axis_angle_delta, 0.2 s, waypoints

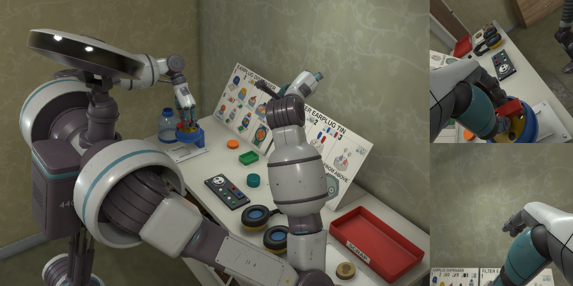R 641 -71 561, 40 74 -55, 89 -15 43, 119, tips 21 -14 152, 30 130 154, 6 130 155. L 618 497 163, 0 -1 -100, 4 100 -1, 16, tips 21 -40 153, 34 -76 155, 9 -77 154. Camera -253 -874 1193, 49 65 -58, 80 -60 0

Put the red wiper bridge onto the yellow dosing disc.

right position: 0.0 0.0 0.0; thumb: 0.0 0.0 0.0; index: 0.0 0.0 0.0; middle: 0.0 0.0 0.0
left position: 0.1 0.0 -0.8; rotation: -0.62 -0.02 0.78 5.1; gripper: 0.1; thumb: 0.4 -3.1 -1.2; index: -0.3 1.6 -0.6; middle: -0.1 1.3 -0.6
